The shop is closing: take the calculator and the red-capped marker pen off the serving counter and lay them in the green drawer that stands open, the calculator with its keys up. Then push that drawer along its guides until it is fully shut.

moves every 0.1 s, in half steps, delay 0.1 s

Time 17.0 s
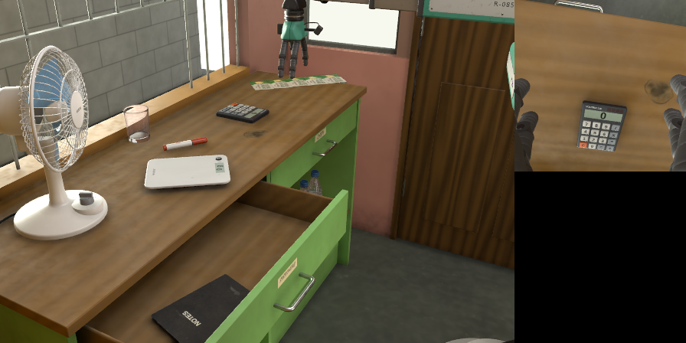C527 R527622667500600500465500406126t518426647i518574647m482574647r482426647e548561654

hold
R491500504
R477500509499502498500
R458500516498506497500
R439500524497508495500
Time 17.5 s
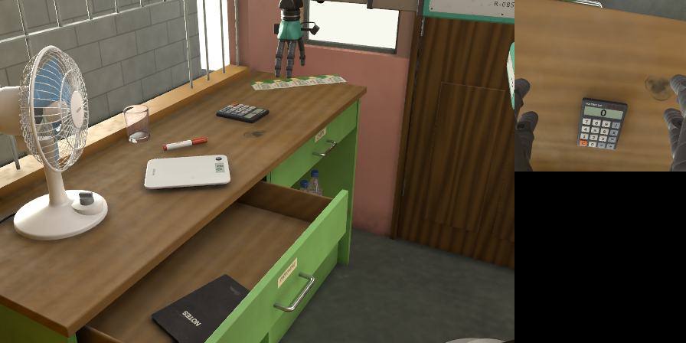C527 R522622669501600499463500407126t518426647i518574647m482574647r482426647e542561656

R427500531497510495500
R419500534498512494500
R414500534498512494500
R413500532497510495500
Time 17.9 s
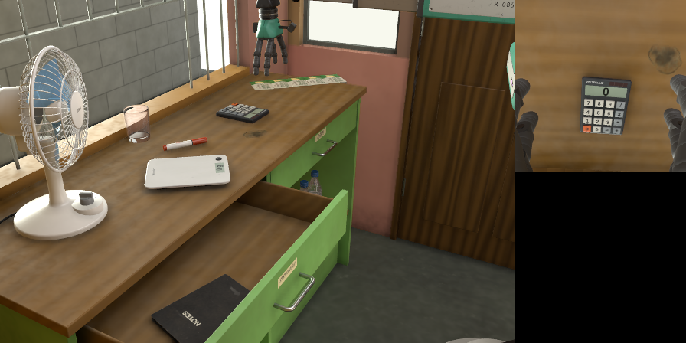C527 R504622676506600497455500411126t518426647i518574647m482574647r482426647e522561665

R418500532497510495500
R424498530498510494500
R439498524498508494500
R456500518498506497500
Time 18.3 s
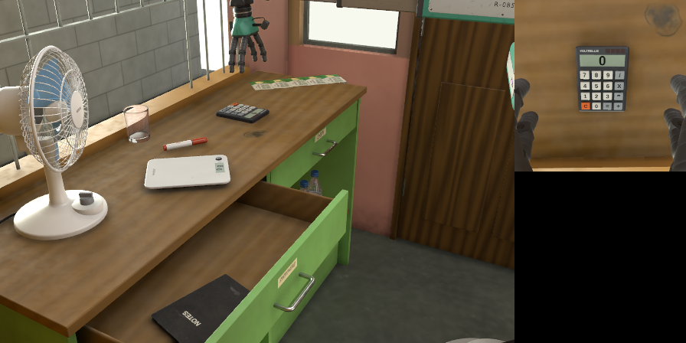C527 R489622682509599495450500414126t518426647i518574647m482574647r482426647e507561672

R476500511
hold
R500500500
hold
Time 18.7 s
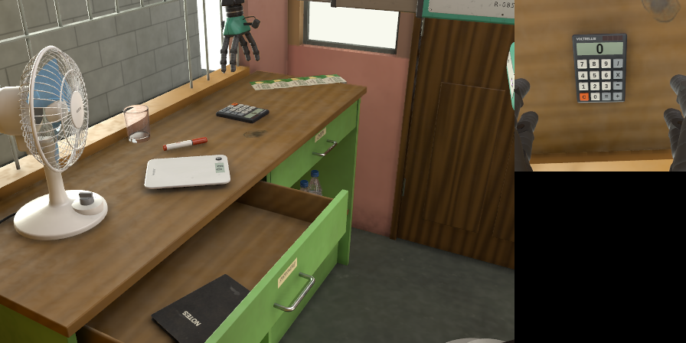C527 R484622684510599494448500415126t518426647i518574647m482574647r482426647e500561675

hold
R500504500
R500514500e500514500
R500528500e500528500
R500542500e500538500
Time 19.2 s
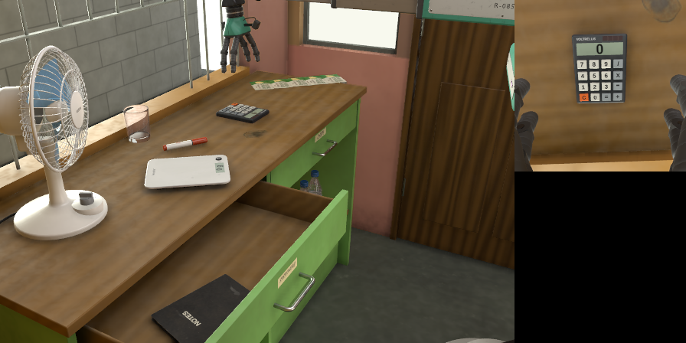C527 R484624684510599494448500415126t518426647i518574647m482574647r482426647e500564675

R500554500e502544499
R500556500e502544499
R500556500e500542500
R500556500e500542500
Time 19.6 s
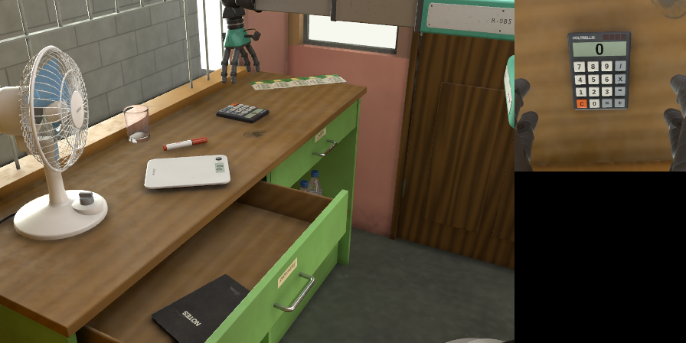C527 R484634684510599494448500415126t518426647i518574647m482574647r482426647e500574675

R500556500e500542500
R500554500e500542500
R500556500e500542500
R500556500e500542500
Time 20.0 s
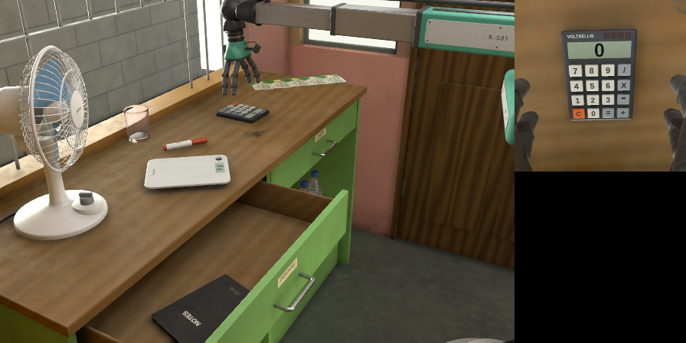C527 R484642684510599494448500415126t518426647i518574647m482574647r482426647e500581675

R500554500e500542500
R500544500e497542502
R500530500e497530502
hold
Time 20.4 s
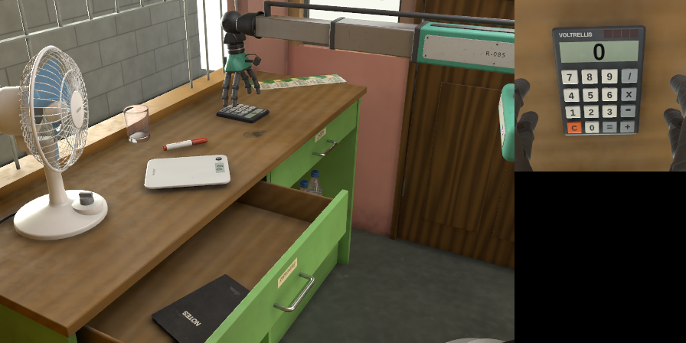C527 R484653684510599494448500415126t518426647i518574647m482574647r482426647e500593675

hold
hold
hold
hold
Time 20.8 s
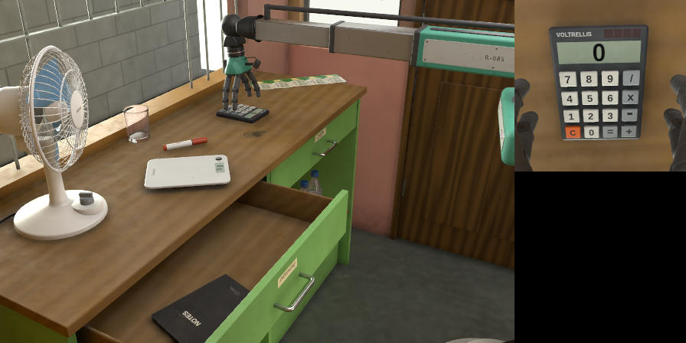C527 R484654684510599494448500415126t518426647i518574647m482574647r482426647e500593675

R500508500e500508500
R500522500e500522500
R500536500e500536500
R500542500e500542500
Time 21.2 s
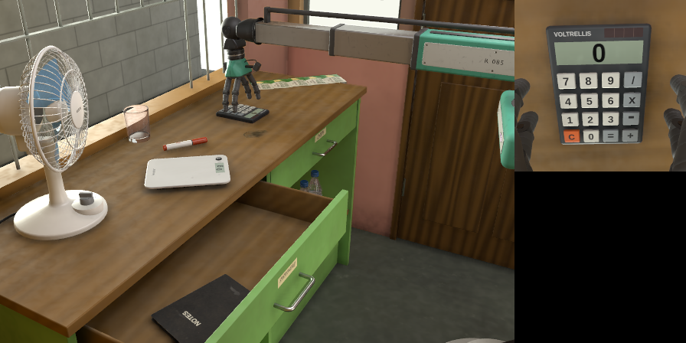C527 R484657684510599494448500415126t518426647i518574647m482574647r482426647e500595675

R500538500e498538501
R500524500e498524501
hold
hold
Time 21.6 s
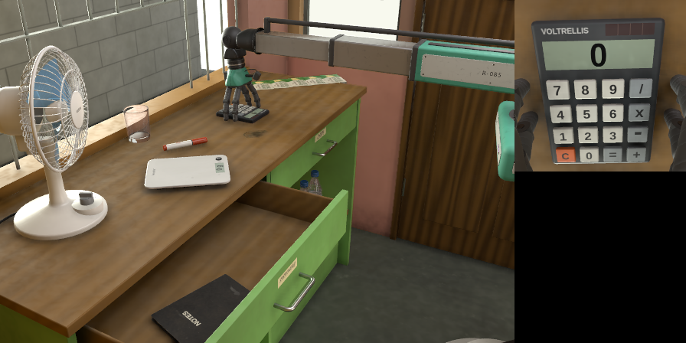C527 R484664684510599494448500415126t518426647i518574647m482574647r482426647e500603675

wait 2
Rt500503500i500497500m500497500r500503500
Rt500512500i500489500m500489500r500511500
Ri500488500m500488500r500512500
Rt500510499i500489499m500489499r500511499
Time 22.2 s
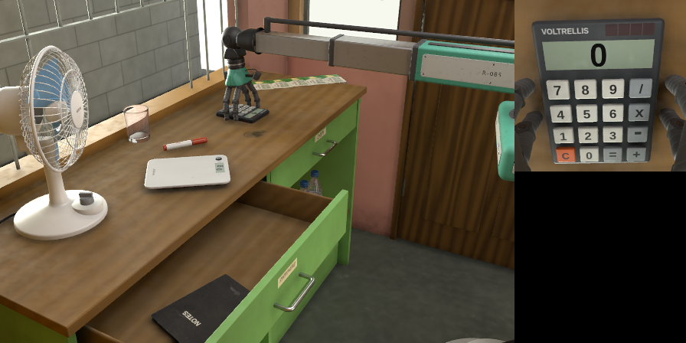C527 R484664684510599494448500415112t518436647i518564647m482564647r482436647e500602675

Rt500502501i500498501m500498501r500502501
Rt500511503i500479503m500479503r500521503
Rt500525504i500457501m500458501r500542501
Rt500535501i500445495m500445495r500555495
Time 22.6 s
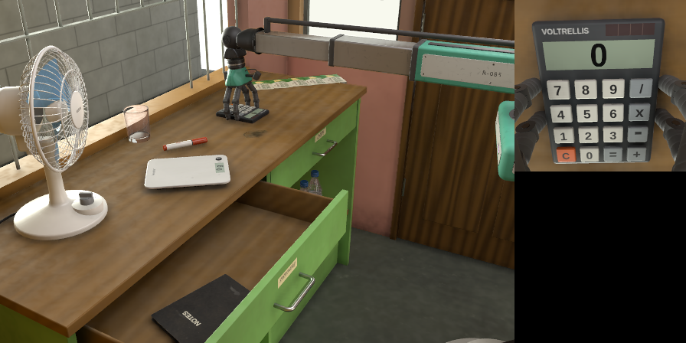C527 R485663684510599494448500415106t518438648i518560648m482560648r482438647e500602675

Rt500535500i500447495m500447495
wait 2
R500498500
R500486500e501484502
R500468500e501468502
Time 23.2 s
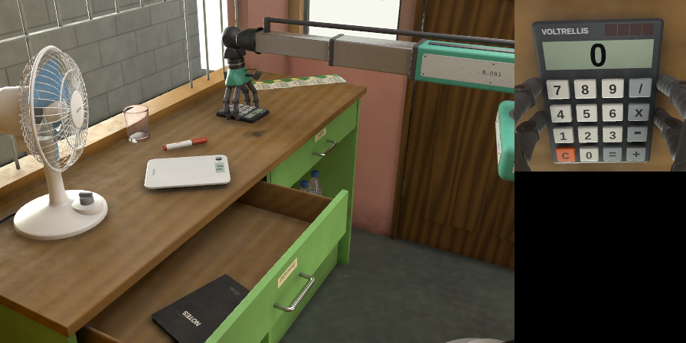C527 R484663684511599494448500415105t518439648i518560648m482560648r482439648e500602675

R501452502e498458501
R500448500e498456501
R500452500e498456501
R500460500e500462500
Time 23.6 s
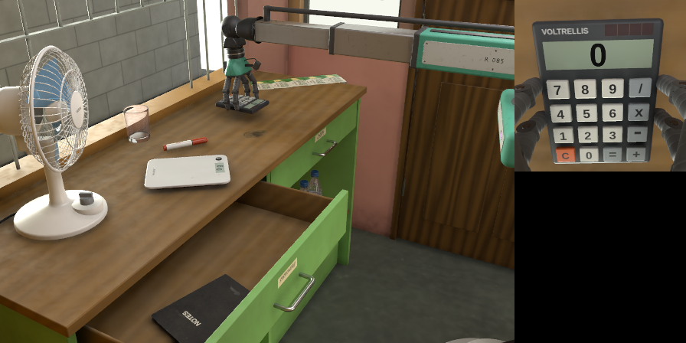C527 R484654684511599493448500415105t518439648i518560648m482560648r482439648e500594675

hold
R500496500
hold
hold
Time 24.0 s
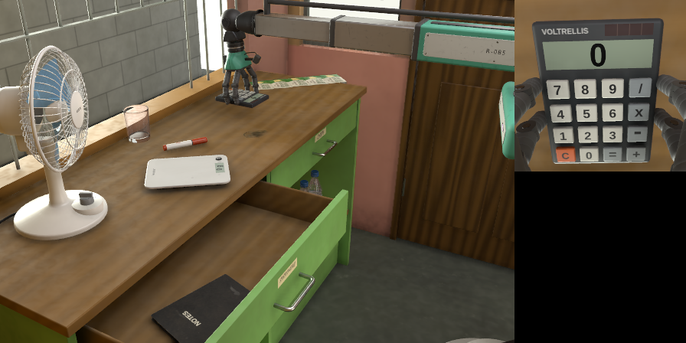C527 R484650684510599494448500415105t518439648i518560648m482560648r482439648e500589675

R502500492501506502500
R504502481504514502500
R509500467505522504500
R511500456506528505500
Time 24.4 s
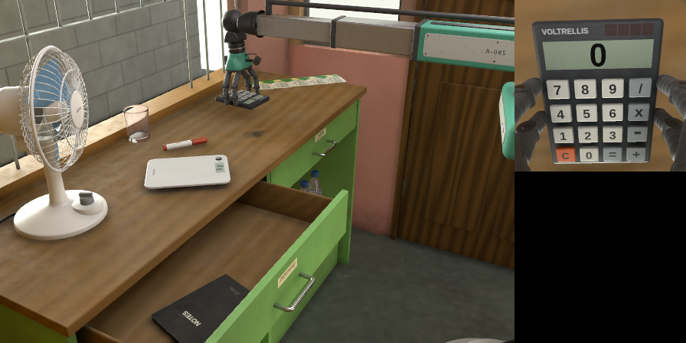C527 R485650681509599495442501419105t518439648i518560648m482560648r482439648e501589673

R513500448507532507500
R513502445506534508500
R513502445506536508500
R512500443504536509500
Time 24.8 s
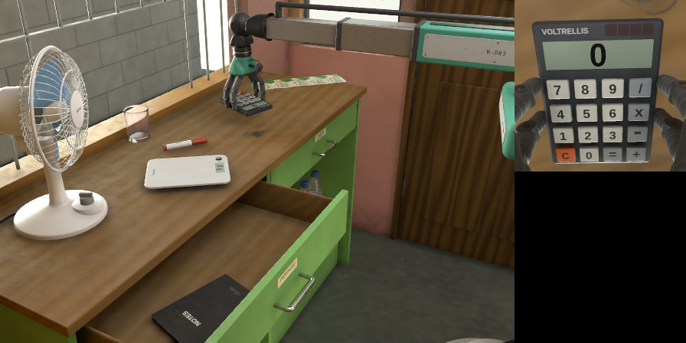C527 R488650670502600498423500436105t518439648i518560648m482560648r482439648e508589661

R512500443504536509500
R513498445503536508500
R513498445500536507500
R513500445500538507500
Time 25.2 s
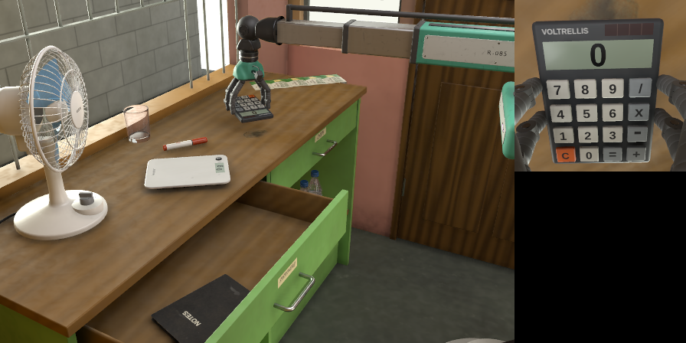C527 R490650657496600501408497460105t518439648i518560648m482560648r482439648e515589647

R513500445500538507500
R512498443498536508500
R514498442498536508500
R514498442497536507500
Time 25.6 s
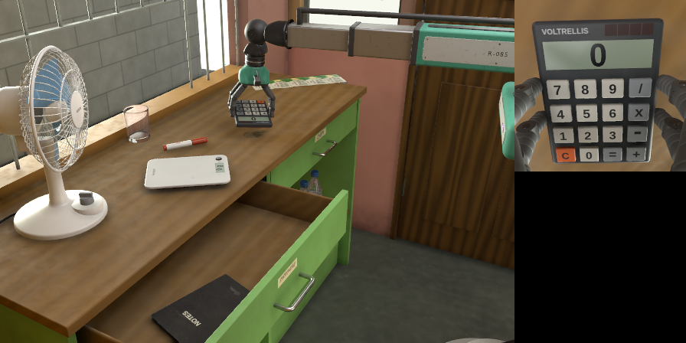C527 R493650645490599503401491488105t518439648i518560648m482560648r482439648e521589635

R512500443496538505500
R513500445496538505500
R512500443496536505500
R512500443495536506500
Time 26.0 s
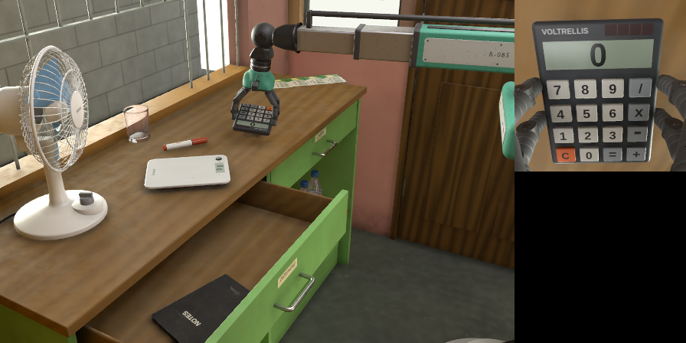C527 R496650630487599504403486520105t518439648i518560648m482560648r482439648e528589620

R512500443493536505500t500533500r500555495
R515498444493538505500
R512498443495538503500
R512498443494536502500
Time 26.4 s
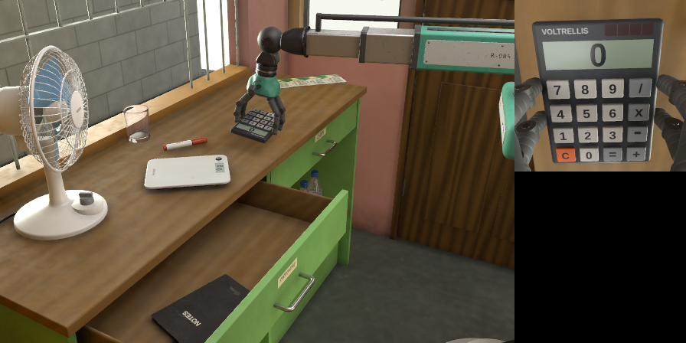C527 R499649619484599504412484545105t518439648i518560648m482560648r482439648e532589612

R512500443492536503500
R515500444492538503500
R514500442493536500500
R512502443493536500500
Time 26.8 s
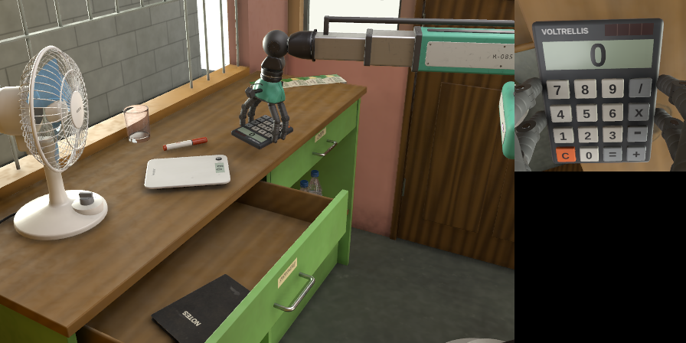C527 R502649605484599503431487571105t518439648i518560648m482560648r482439648e536589598

R512500443493538500500
R512500443493538500500
R512500443493536500500
R512500443493536500500
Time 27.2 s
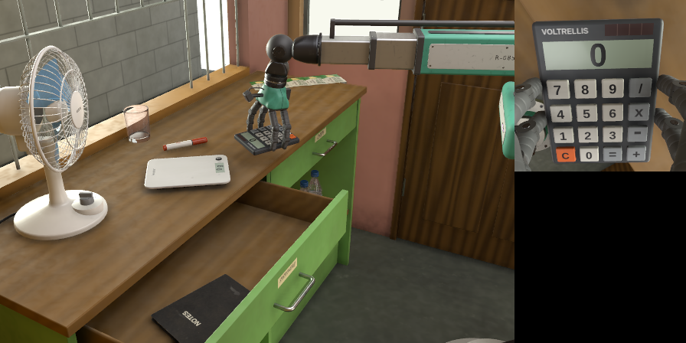C527 R504649594485599503451490587105t518439648i518560648m482560648r482439648e538589590

R512500443493538500500
R512500443494538499500
R513500445494536499500
R512500443494536499500
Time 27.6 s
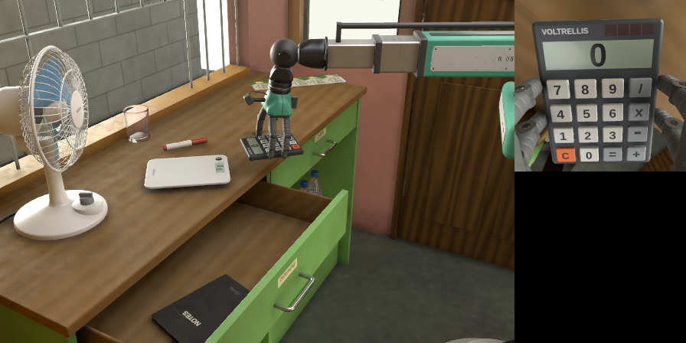C527 R507649579486599503481495598105t518439648i518560648m482560648r482439648e541589576

R512502443494538499500
R512502443496538498500
R512500443497538499500
R512500443496538501500
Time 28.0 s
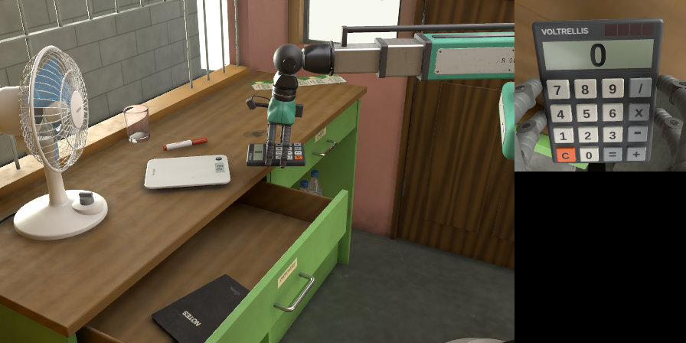C527 R510650568488599503507497600105t518439648i518560648m482560648r482439648e542589568

R514500442496536501500
R512500443497536499500
R512500446497536499500
R511500452497532499500
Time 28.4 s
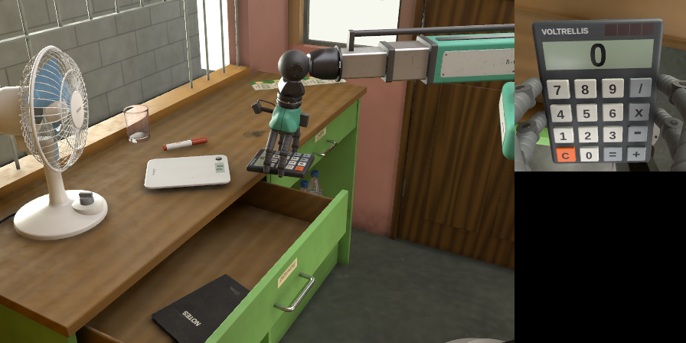C527 R513650554488599505538500592105t518439648i518560648m482560648r482439648e545589554

R509500463499524498500r500556494
R505500475500516500500
R502500489500508500500
R501498497
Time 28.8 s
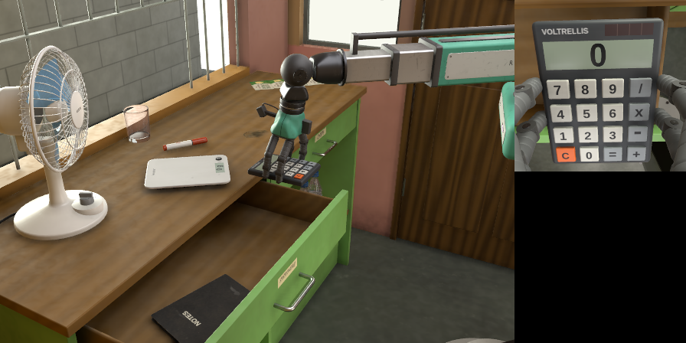C527 R514650548489599506550500586105t518439648i518560648m482560648r482439648e546589548

hold
R500500500
hold
R500506500e503508501
R500516500e503518501
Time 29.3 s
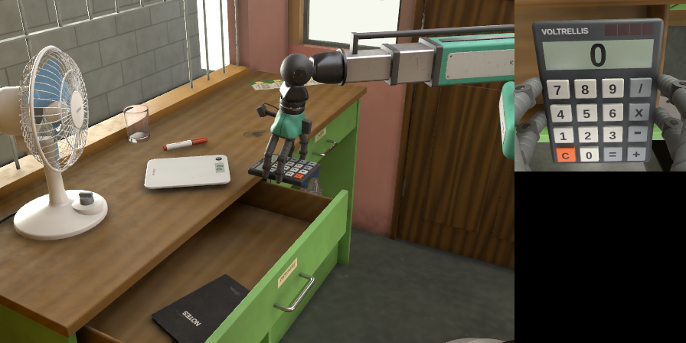C527 R514650548490599506550500586105t518439648i518560648m482560648r482439648e545589548

R500528500e503528501
R500538500e503536501
R500546500e501542502
R500554500e501544502
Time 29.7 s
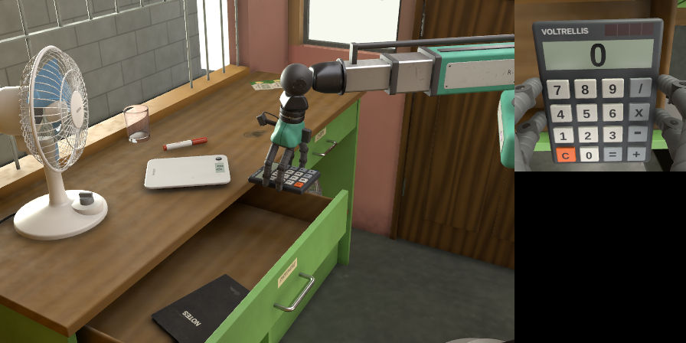C527 R514658548490599506550500586105t518439648i518560648m482560648r482439648e545597548

R500556500e498542501
R500554500e501542502
R500554500e503542501
R500554500e503542501
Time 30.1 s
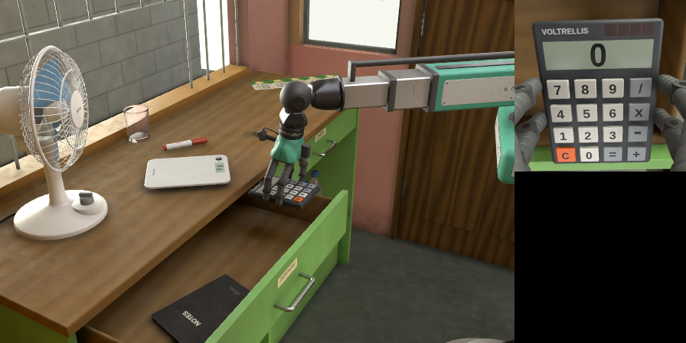C527 R514667548490599506550500586105t518439648i518560648m482560648r482439648e545604548

R500556500e503542501
R500556500e503542501
R500554500e503542501
R500556500e503542501
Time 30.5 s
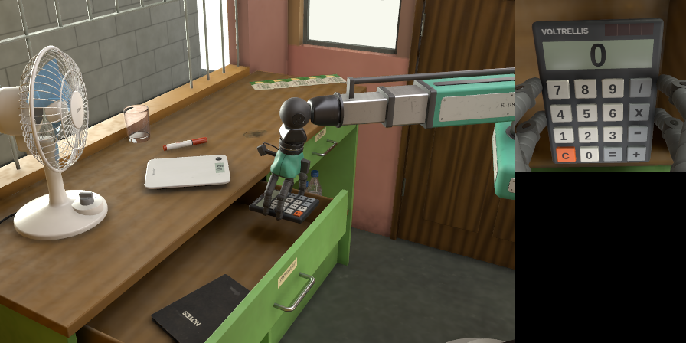C527 R514677548490599506550500586105t518439648i518560648m482560648r482439648e545614548

R500554500e503542501
R500554500e503542501
R500556500e503542501
R500554500e503542501
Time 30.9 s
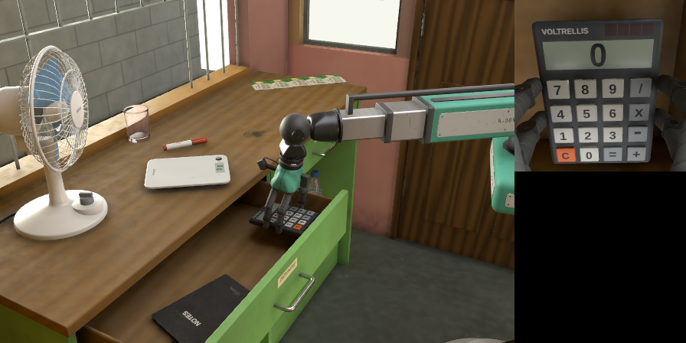C527 R514688548490599506550500586105t518439648i518560648m482560648r482439648e545627548

R501554502e503542501
R501550502e503542501
R500544500e503542498
R501532497e503534498
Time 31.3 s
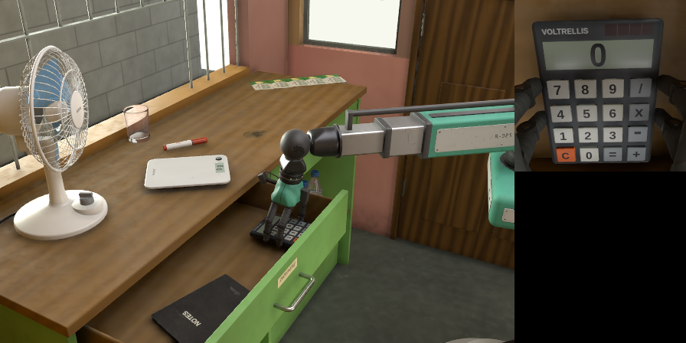C527 R514697548490599506550500586105t518439648i518560648m482560648r482439648e545634548

R502516499e502516499
hold
hold
Rt500526501i500457498m500457498r500546498
Rt500510501i500484502m500483502r500518502
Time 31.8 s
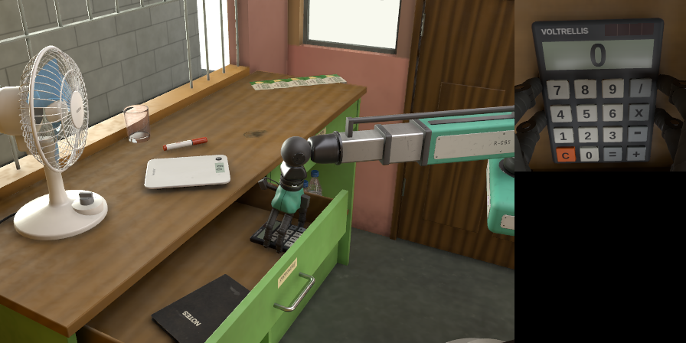C527 R515700548489599506550500586109t518437648i518562648m482562648r482437647e546639548

Rt500499500i500501500m500501500r500499500
Rt500498500i500502500m500502500r500498500
Rt500497500i500503500m500503500r500497500
Rt500497500i500503500m500503500r500497500
Rt500496500i500505500m500505500r500496500
Rt500497499
Ri500503499m500503499
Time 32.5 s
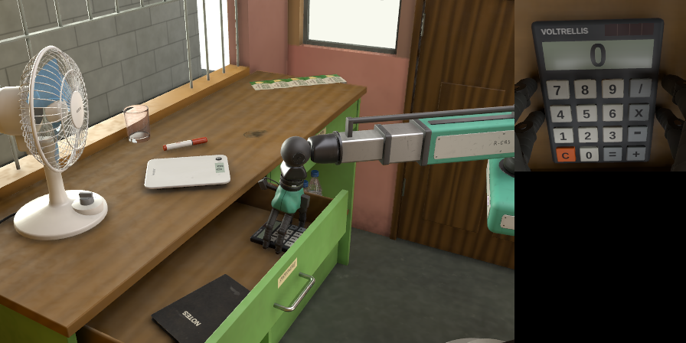C527 R515700548490599506550500586119t518432648i518567648m482567648r482432647e546639548

hold
Rr500500499
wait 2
R498498501r500499500
R498490501e500490500
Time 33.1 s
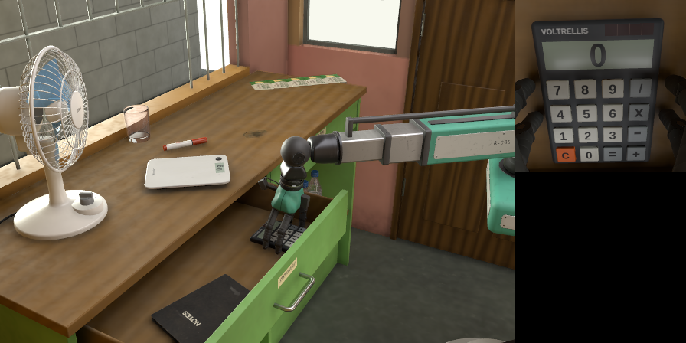C527 R514700548490599506550500586121t518431647i518569647m482569647r482432646e546639548

R500478500e502478499
R502466499e502466499
R500456500e502460499
R500448500e503456498
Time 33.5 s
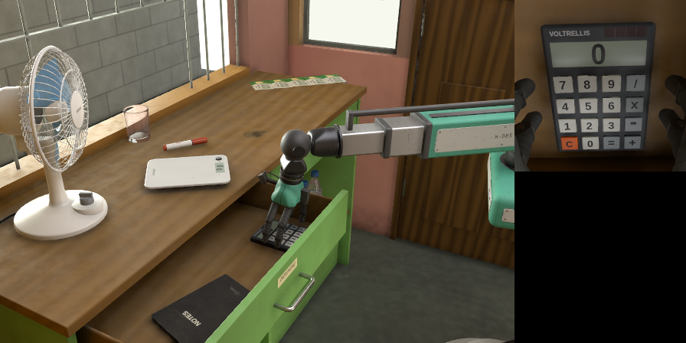C527 R514693548490599506550500586122t518431647i518569647m482569647r482431647e545632548

R500442500e506456498
R500442500e504458499
R500444500e502458499
R500446500e502458499
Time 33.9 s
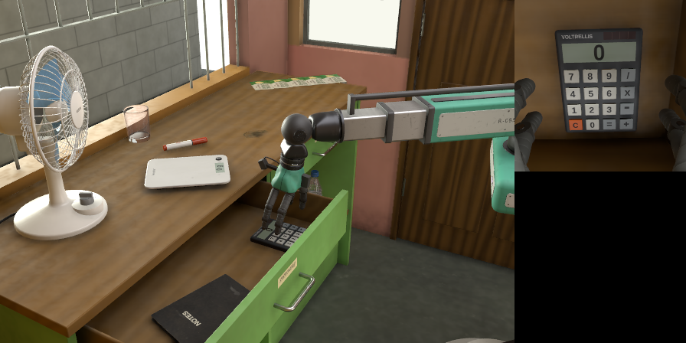C527 R514684548489599506550500586122t518431647i518569647m482569647r482431647e546624548

R500444500e503458501
R500444500e503458501
R500444500e503458501
R500444500e503458501
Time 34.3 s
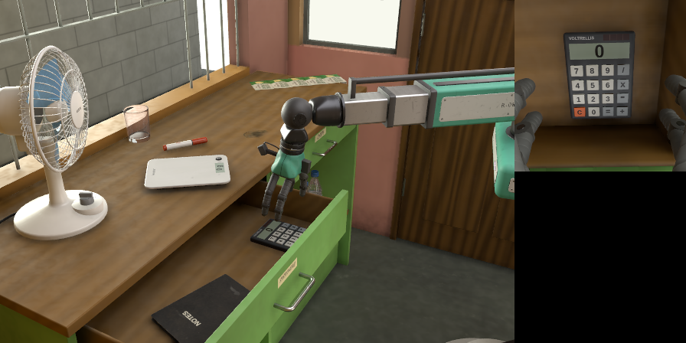C527 R514673548489599506550500586122t518431647i518569647m482569647r482431647e546612548

R500444500e503458501
R500446500e503458501
R500446500e503458501
R500446500e503458501
